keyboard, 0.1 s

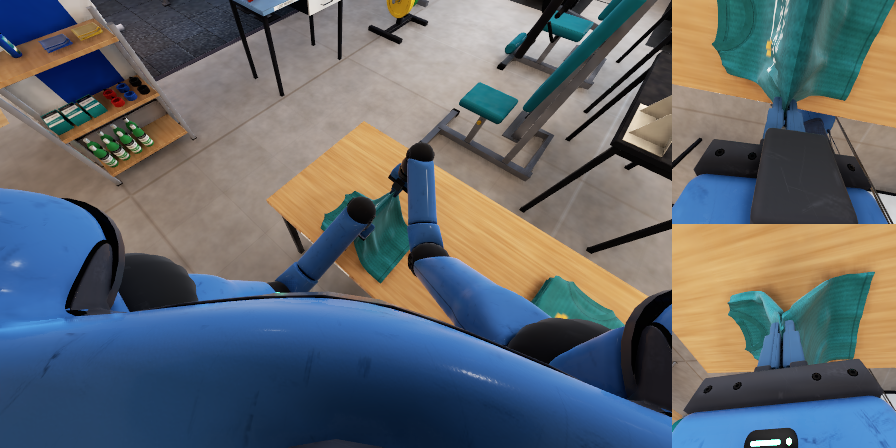R 231 734 493, -9 99 9, 73 12 -68, 7. L 73 734 323, 3 99 16, 73 9 -68, 8. Base. Camera 945, 0 90 43, 100 0 0

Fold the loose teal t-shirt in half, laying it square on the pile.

R> r11 i1 j1 x1 L> r11 i2 x1
